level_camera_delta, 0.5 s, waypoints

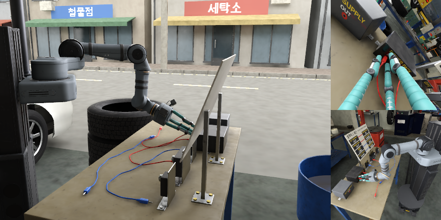R 138 414 1323, 87 41 -26, 40 -91 -12, 28. Base. Camera 461, 0 23 97, 100 -1 0

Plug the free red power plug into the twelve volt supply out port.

R422469547500437500500 B500500500
